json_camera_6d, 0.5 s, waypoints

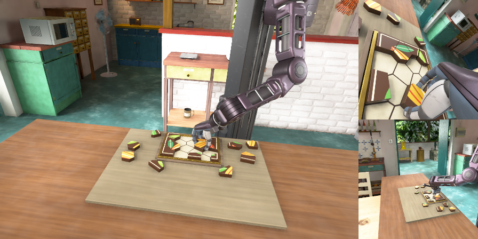R 80 94 805, -4 88 48, -72 -35 60, 26, tips 13 13 105, 12 65 105, 5 38 53, -9 36 47, -18 35 43. Base. Camera 497, 4 -88 -48
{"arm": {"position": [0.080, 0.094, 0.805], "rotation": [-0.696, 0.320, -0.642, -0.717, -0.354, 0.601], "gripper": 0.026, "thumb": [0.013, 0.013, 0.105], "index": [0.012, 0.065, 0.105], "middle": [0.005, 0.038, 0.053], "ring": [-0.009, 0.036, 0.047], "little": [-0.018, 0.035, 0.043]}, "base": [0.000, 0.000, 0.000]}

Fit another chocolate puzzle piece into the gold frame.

{"arm": {"position": [0.080, 0.094, 0.805], "rotation": [-0.696, 0.320, -0.643, -0.717, -0.355, 0.600], "gripper": 0.032, "thumb": [0.013, 0.010, 0.105], "index": [0.012, 0.068, 0.105], "middle": [0.005, 0.038, 0.058], "ring": [-0.009, 0.035, 0.051], "little": [-0.017, 0.032, 0.046]}, "base": [0.000, 0.000, 0.000]}
